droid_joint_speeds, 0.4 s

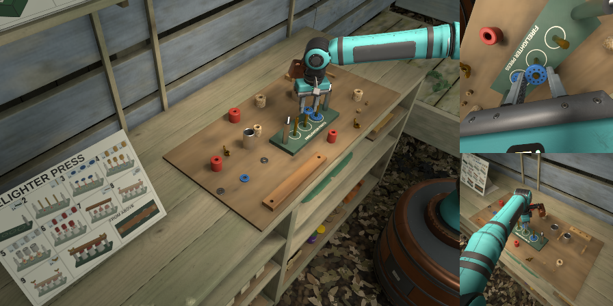R joints -10 9 96 0 75 64, 733 115 115, 0 0 -100, 81 58 0, 38. Camera 513 1213 960, 31 -64 -70, -90 -44 0

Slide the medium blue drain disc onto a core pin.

[0.00, 0.06, 0.18, 0.00, -0.24, 0.00, 0.74]
